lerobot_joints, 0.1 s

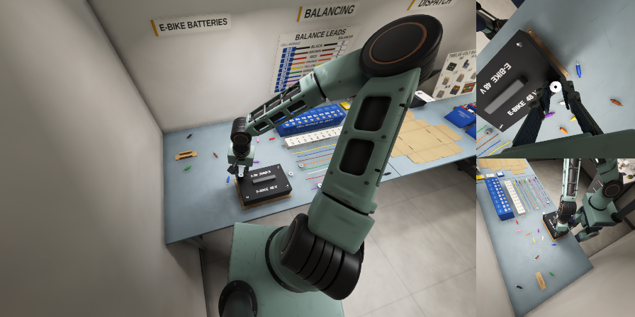R joints 24 51 62 132 -72 46 -87, 342 166 103, 1 0 -100, 6 100 0, 22. Torso joints 448. Base. Camera -9 142 752, 56 6 -83, 10 -99 0
{"j1.pos": 24.4, "j2.pos": 50.6, "j3.pos": 61.8, "j4.pos": 131.7, "j5.pos": -71.9, "j6.pos": 46.2, "j7.pos": -86.6, "grip.pos": 16, "t1.pos": 447.9, "forward.pos": 0.0, "left.pos": 0.0, "turn_left.pos": 0.0}

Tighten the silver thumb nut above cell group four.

{"j1.pos": 22.8, "j2.pos": 48.0, "j3.pos": 59.1, "j4.pos": 131.8, "j5.pos": -69.5, "j6.pos": 42.9, "j7.pos": -62.8, "grip.pos": 10, "t1.pos": 448.2, "forward.pos": 0.0, "left.pos": 0.0, "turn_left.pos": 0.0}
